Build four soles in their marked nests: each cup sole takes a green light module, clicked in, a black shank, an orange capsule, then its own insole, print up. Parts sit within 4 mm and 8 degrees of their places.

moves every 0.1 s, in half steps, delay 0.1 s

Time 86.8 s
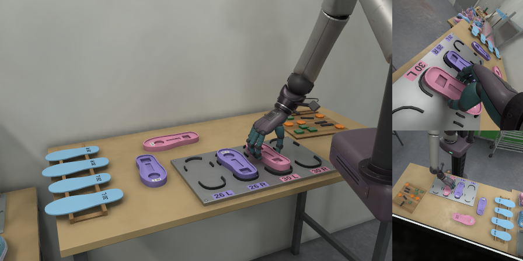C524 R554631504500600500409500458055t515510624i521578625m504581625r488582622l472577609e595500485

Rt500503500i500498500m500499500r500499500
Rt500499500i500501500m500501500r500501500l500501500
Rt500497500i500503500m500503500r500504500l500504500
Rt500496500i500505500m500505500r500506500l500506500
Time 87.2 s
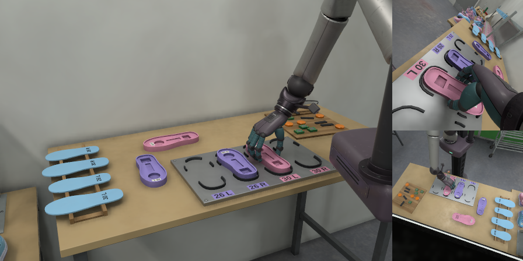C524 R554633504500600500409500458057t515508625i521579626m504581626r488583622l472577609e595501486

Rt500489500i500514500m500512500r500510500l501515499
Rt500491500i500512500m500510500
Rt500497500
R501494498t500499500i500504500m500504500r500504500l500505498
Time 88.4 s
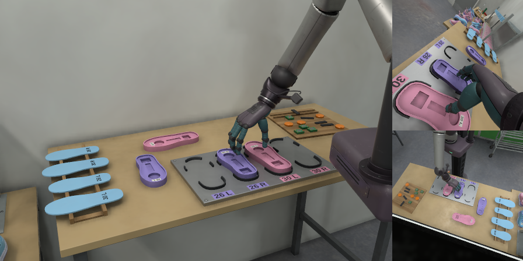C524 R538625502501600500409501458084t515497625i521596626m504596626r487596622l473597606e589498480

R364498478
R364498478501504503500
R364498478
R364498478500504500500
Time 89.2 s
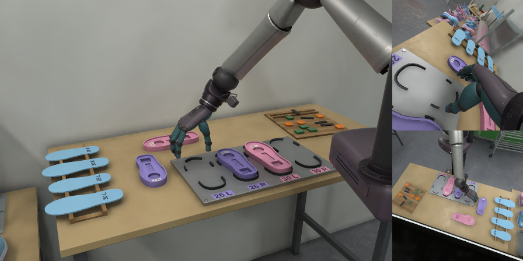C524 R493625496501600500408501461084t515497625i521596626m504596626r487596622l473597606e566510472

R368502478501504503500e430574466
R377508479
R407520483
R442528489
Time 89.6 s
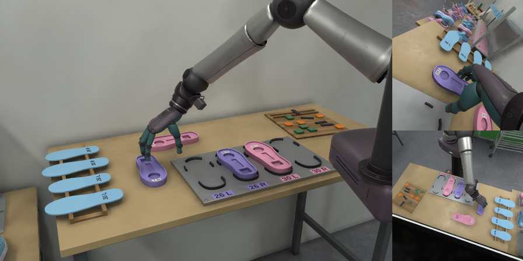C524 R471625493500600500407500463084t515497625i521596626m504596626r487596622l473597606e554521467

R473528495
R492520498
R499510497
hold
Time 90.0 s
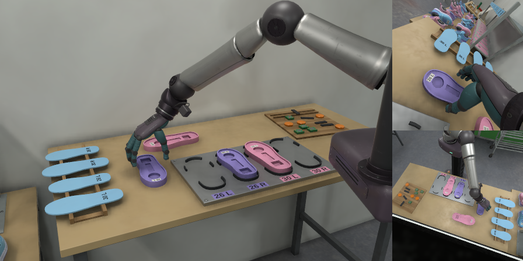C524 R464630492500600500407500463084t515497625i521596626m504596626r487596622l473597606e550529466

hold
hold
R503506499
R503514499
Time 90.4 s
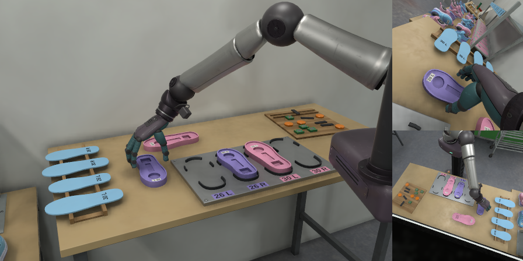C524 R464630492500600500407500463084t515497625i521596626m504596626r487596622l473597606e550529466

R502524501
R502526501
R503520499
R503514499t500504500i500496500m500496500r500496500l500496502
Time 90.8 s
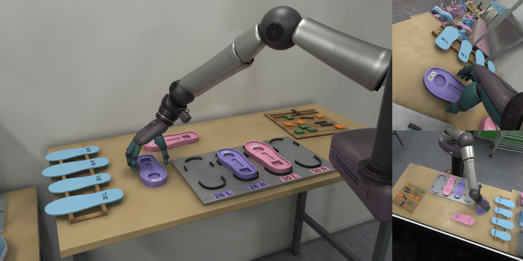C524 R463634492500600500407500463084t515497625i521596626m504596626r487596622l473597606e550531467

hold
R503502499t500504500m500496500r500496500l500496502
Rt500504500i500497500m500495500r500496500l500496501
Rt500504500i500496500r500496500l500495501
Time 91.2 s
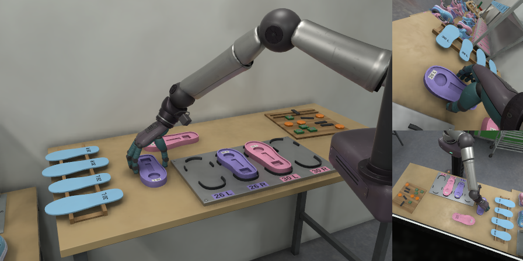C524 R464636492500600500407500463075t515502625i521592626m504591626r488592622l473592608e549533467

Rt500504500m500495500r500496500l500495500
Rt500504500i500497500m500495500r500496500l499499499
Rt500504500i500497500m500495500r500496500l499501499
Ri500496500m500495500r500495500l499503498
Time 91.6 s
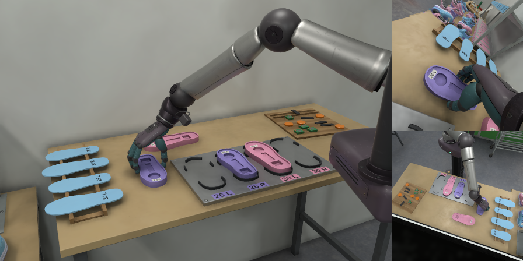C524 R464636492500600500407500463065t515506625i521588626m504585626r488587622l473583611e549533468

Rt499500500i500501500m500499500r500495500l499501498
Rt500505500i500499500m500499499r500497500
Rt500510500i500497500m500499499
Rt501512500i500495500m500498500
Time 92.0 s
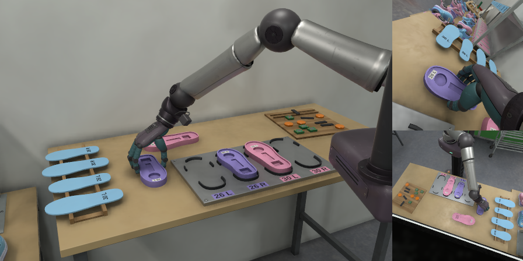C524 R464636492500600500407500463064t515507625i521588626m504584625r488582622l473583609e549533467

R502498496m500497500r500498500e507504517
Rt500511499i500493500m500495499l500498500e518504535
Rm500495499e528506549
Rr500498499l500498500e531510556
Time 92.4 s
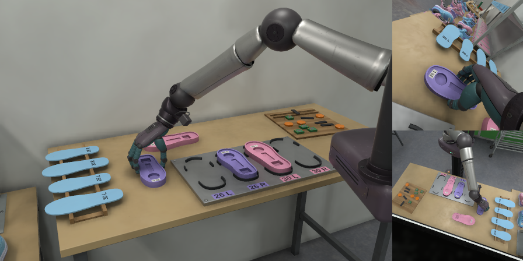C524 R464636492500600500407500463060t516510625i521586626m504583625r487582622l472582609e550533469

Rr500497499e533514557
Rt500511500i500493500m500494500l500498500e534518555
Re531522551
Re531526549
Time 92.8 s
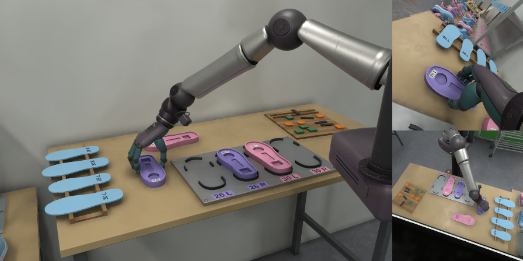C524 R464636492500600500407500463057t516511625i521585626m504581625r487581621l472580609e556534478

Re530530546
Rt499511498r500498500e529532543
Re529538543
Re527542542
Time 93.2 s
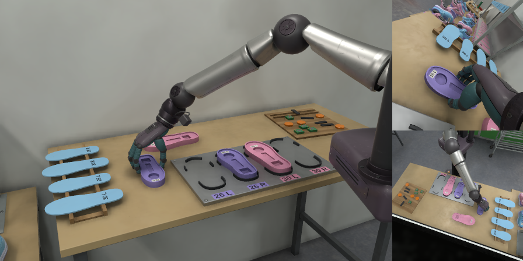C524 R464636492500600500407500463055t515512624i521584626m504581626r487580621l472580609e561538486

Re528546540
Re526548537
Re525552534
Re527552530
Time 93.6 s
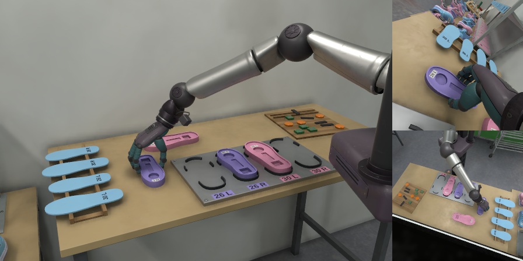C524 R464636492500600500407500463054t515513624i521584626m504580626r487580621l472580609e566544493

Re523560529
R503490499t500511499i500492499m500494499r500498500l500497500e522550523
R502468501e516524516
R505444498500506500500e518482510
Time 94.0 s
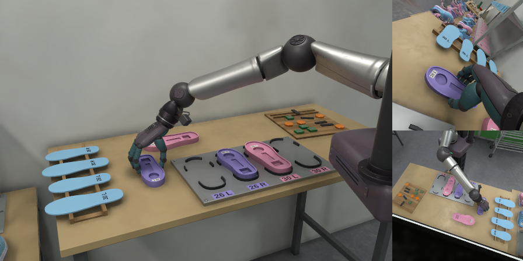C524 R464635492500600500407500463053t515513624i521582625m504579626r487579621l472578609e571552498

R516434495500522500500e524436506
R530438491501542498500e524398497
R539454492501562498500e514362474
R542472489500574500500
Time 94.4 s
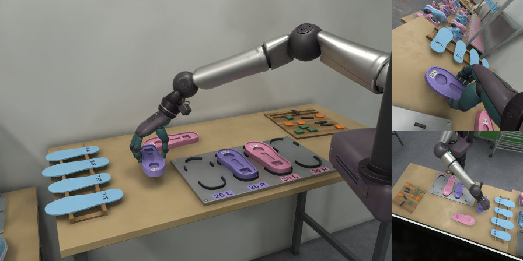C524 R466626491500600500403500476052t515513624i521582625m504579625r487579621l472577609e574545499

R542486489500580500500
R543492492500584500500
R542490493500584500500
R541488495500586500500
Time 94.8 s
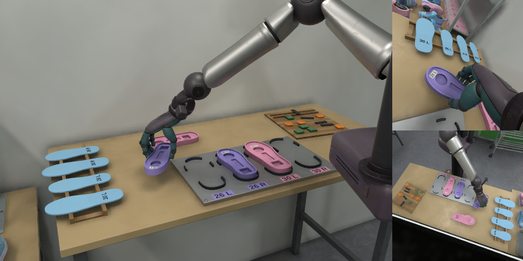C524 R473625489501600500402501519052t515513624i521582625m504579625r487578621l472577609e570520486

R540488497501586503500
R540488497502586501500e434470303
R539490496502586501500e450492329
R540492494502586501500e462506361
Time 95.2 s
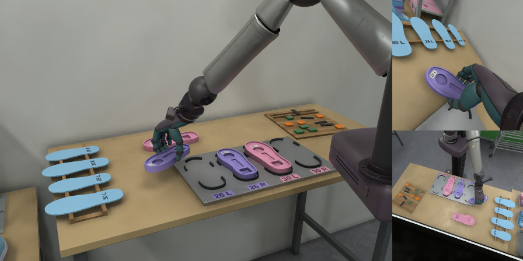C524 R479623489500600499421501561052t515513624i521581625m504579625r487578621l472577609e558506453

R541496492503586499500e471514386
R541498491503588499500e475520411
R542500489501588498500
R542500489501586498500
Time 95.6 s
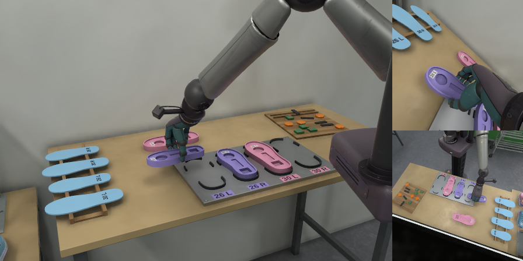C524 R485622488499600500458500591052t515513624i521581625m504579625r487578621l472577609e553507433

R542502489501586498500
R542502489501586498500
R542502489501586498500t501512499i499495500r501498500
R542502489499584497500
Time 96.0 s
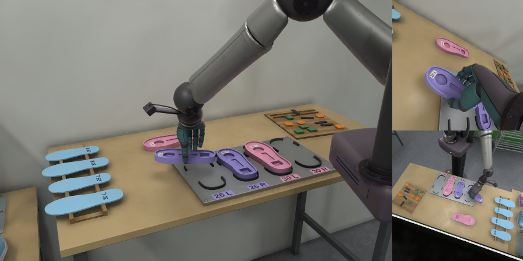C524 R492623487499600500505500600052t515513624i521581625m504579625r487578621l472577609e550510426

R541502491499584497500
R541504491498584499500
R541506491500584500500
R541508492500584500500
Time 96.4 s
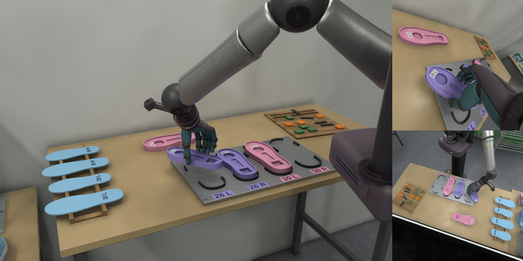C524 R498623485500600500550500586052t516513624i520582625m504579625r488578621l472577609e547515425

R538512493500584500500
R532516495498580499500
R523520496498566499500
R513522498498548499500
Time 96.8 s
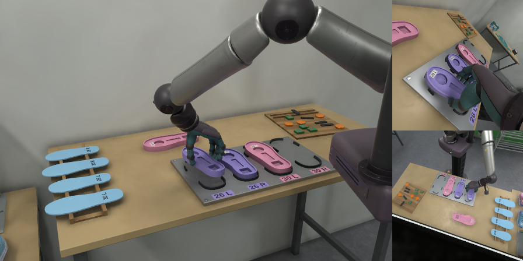C524 R504625484500600500584500555052t516513624i520582625m504579625r488578621l472577609e544521428

R505520498500526500500
R503518499500512500500
hold
R503504499
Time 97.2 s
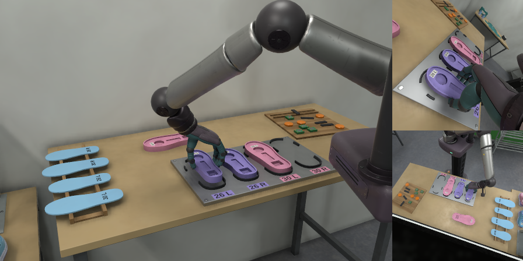C524 R504629484500600500591500540052t516514624i520582625m504579625r488578621l472577609e542526432

hold
hold
R501500498500498500500
R498500499500496500500
R498502499
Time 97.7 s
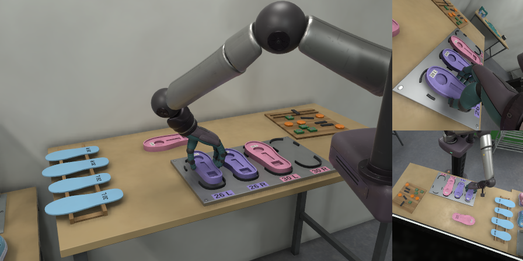C524 R504629484500600500591500541052t516514624i520582625m504579625r488578621l472577609e541526432

R498502499500496500500
R500510500
R503516499
R503518499
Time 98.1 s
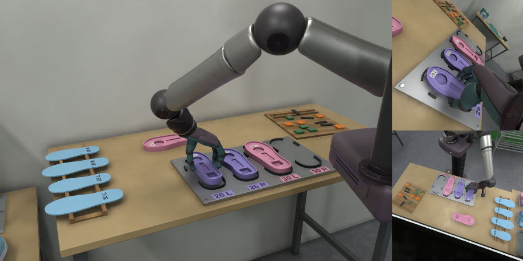C524 R504630484500600500591500543052t516514624i520582625m504579625r488578621l472577609e541527432

R503514499t499508500i500496500m500497500r499499500
Rt500503500i500499500m500499500r500499500
Rt500499500i500501500m500501500r500501500l500501500
Rt500497500i500503500m500503500r501503500l500504500
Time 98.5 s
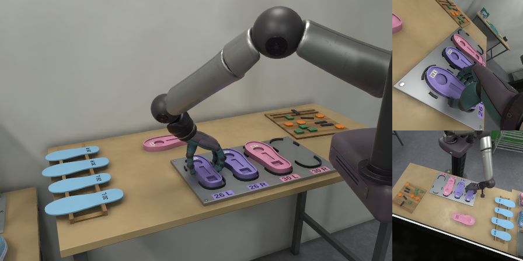C524 R504633484500600500591500542053t515512624i520582625m504579626r488578621l472577609e540529432

Rt500496500i500505500m500505500r500506500l500506500
Rt500488500i500511500m500513500r500514500l501513499
Rt500491500i500507500m500511500
hold
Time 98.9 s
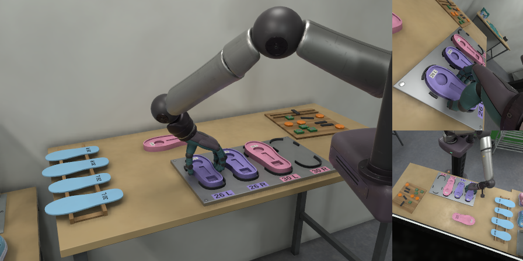C524 R504633484500600500591500543072t515504625i520592626m504589626r488589622l472588609e540529432

R503496499t500494500i500504500m500506500r500507500l500508497
R501476503502498501500t500494500i500506500m500506500r500507500l499508497
R498456508502496501500
R489450524500482500500t500498500
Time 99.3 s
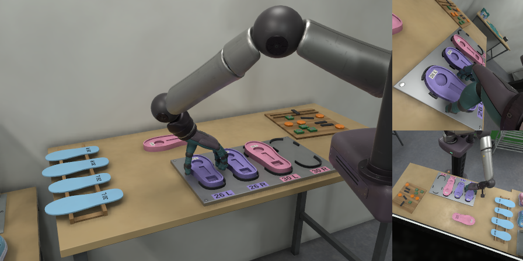C524 R504631485500600500590500543086t515496625i521598626m504597626r488598622l472598605e541528432

R483458539500468500500
R476474553500456500500
R472484560500452500500
R472490564500450500500
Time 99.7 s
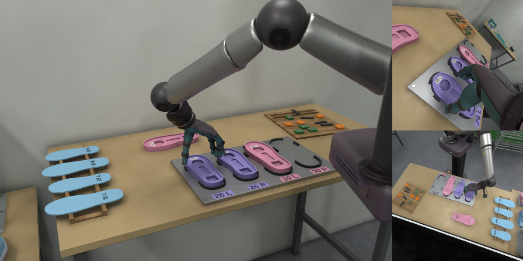C524 R501625491500600500582500558089t515495625i521599626m504598626r488599622l472599605e542525433

R472494564500450500500
R472496564502450501500
R470498563502450501500
R470498563502450501500
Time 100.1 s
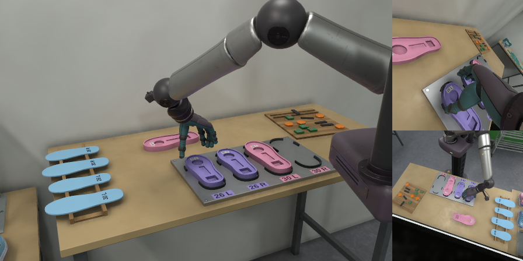C524 R496625501500600500563500578089t515495625i521599626m504598626r488599622l472599605e542525436

R470498563500450500500
R472498564499450502500
R472498564499450502500
R472498564501452503500
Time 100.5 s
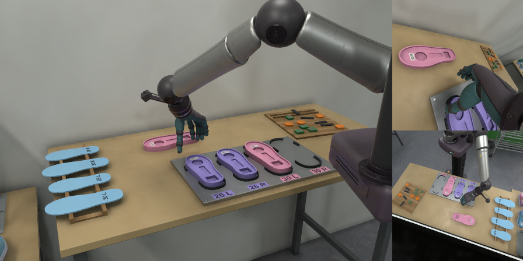C524 R491625512501600499539500592089t515495625i521599626m504598626r488599622l472599605e543525440

R472498564502450501500
R472498564502450501500
R472498564502450501500
R470498563502450501500
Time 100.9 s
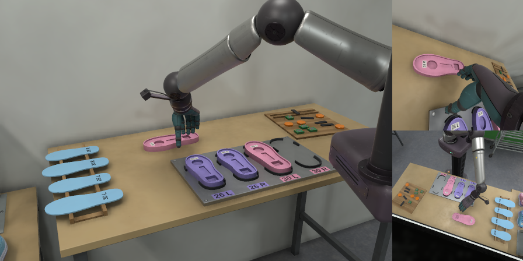C524 R486625523501600500512500599089t515495625i521599626m504598626r488599622l472599605e544525447

R472498564502450501500
R472500564499450502500
R472500564499452502500
R472506560499452502500
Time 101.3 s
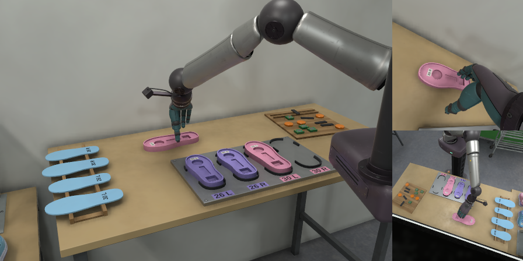C524 R481625533501600500483500599089t515495625i521599626m504598626r488599622l472599605e547526457

R474510556502454501500
R482518541502462501500
R491524525502472501500
R497522510
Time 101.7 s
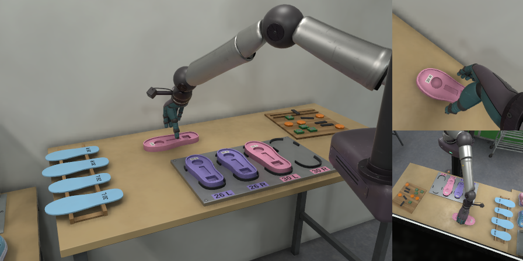C524 R477627541501600500462500593089t515495625i521599626m504598626r488599622l472599605e551531469

R501518503499492502500
R503510499
R503504499
hold
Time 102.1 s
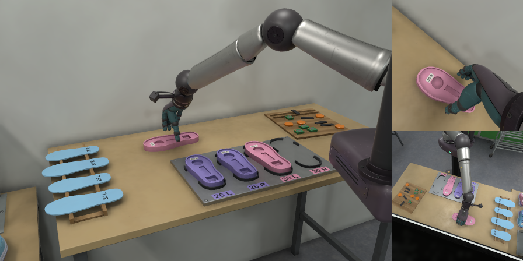C524 R476630543500600500456500590089t515495625i521599626m504598626r488599622l472599605e552533472

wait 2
R502506496
R502514496
R502522496
R503524499
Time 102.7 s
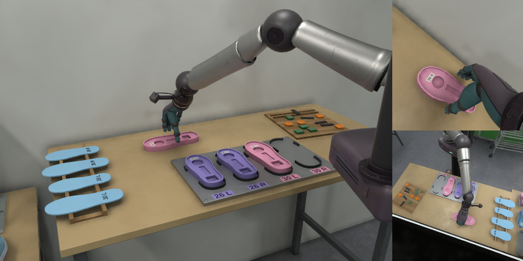C524 R476631543500600500456500590089t515495625i521599626m504598626r488599622l472599605e552534472

R503520499
R503514499
hold
hold
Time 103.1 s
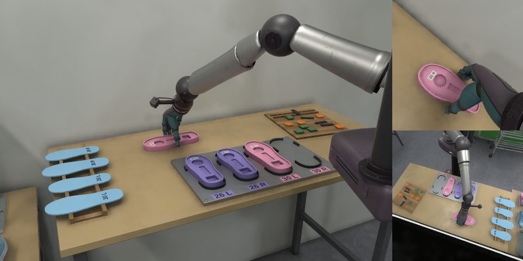C524 R476635543500600500456500590089t515495625i521599626m504598626r488599622l472599605e551537473

hold
Rt500505500i500496500m500496500r500495500l500499501
hold
Ri501496500m500496500r500495500l501497501
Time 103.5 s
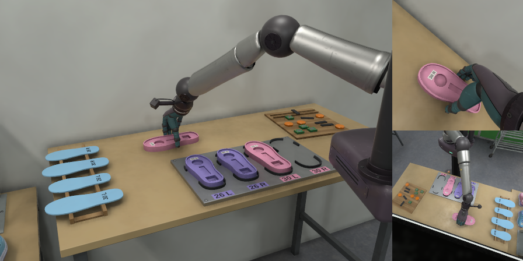C524 R476636543500600500456500590083t515498625i520596626m504596626r488596621l472599605e551537473

Rt500504500i501496500m500496500r500495500l500495502
Rt500504500i500496500m500496500r500495500l500495502
Rt500504500i500496500m500495500r500495500l500494501
Rt500504500i500496500m500495500r500495500l500495501
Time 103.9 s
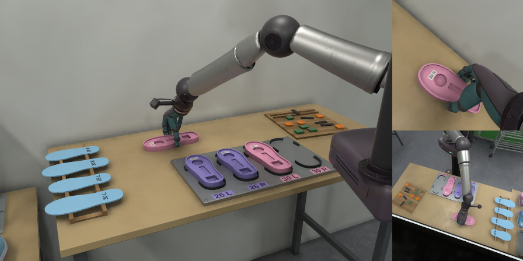C524 R476636543500600500456500590073t515503625i521591626m504591626r488590621l473590609e551537473

Rt500504500i500501500m500495500r500495500l499498500
Rt500499500m500495500r499495500l499501499
Rt500503500i500498500m500500499r499498500l499503498
Rt500508500i500495500m500499499l499503498
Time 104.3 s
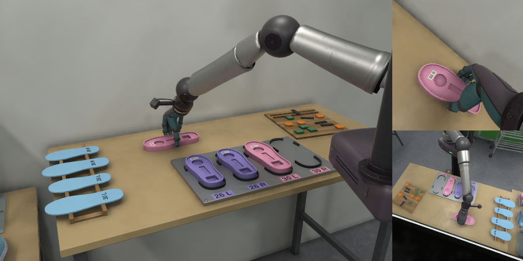C524 R476636543500600500456500590071t516503624i521591626m504587626r487585622l473582611e551537473

Rt500514500i500493500l499503498
R501492498t500512500m500498500r501499500l499504498
R501472498t500512500i500493500m500495500r501498500l499502498
R506448497502502501500i500492500
R530430491502512501500l500500498
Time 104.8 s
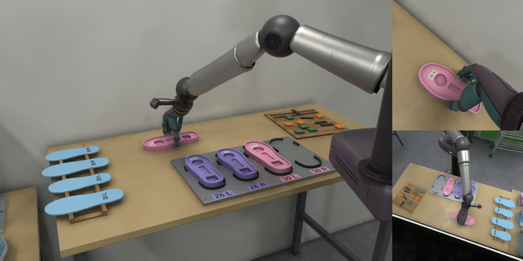C524 R476635543500600500456500590066t516507625i521589625m504587625r488585621l473583611e551536473

R559426484500522500500t499511500r500498500
R590442476500536500500
R607464472500544500500t500512499r500498500l500499500
R617484470500550500500
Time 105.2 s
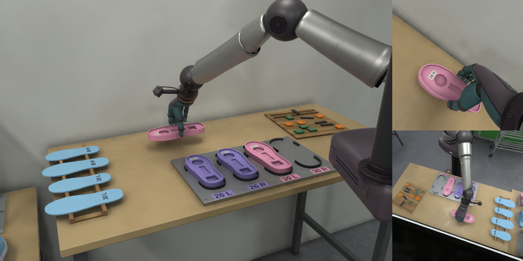C524 R483625541500600500464500593064t515508625i521587625m504585625r488584622l473583609e553525467

R618492471500552500500i499493500m500496499e498454437
R618496471501554498500
R619496469499554497500
R619498469499554497500
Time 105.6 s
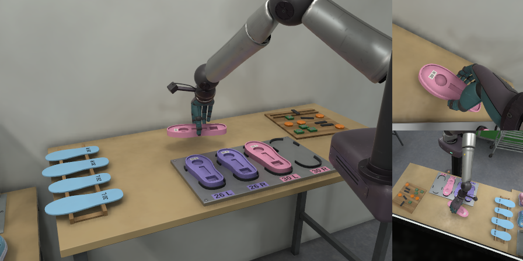C524 R502623537499600500492500600061t515509624i521587625m503585625r488583622l473583609e552516456

R619498469500552500500
R619498469500552500500t500509500m501497500r500498500
R619498469500552500500t500511499i500492500m501494500l500498500
R619498469499552497500
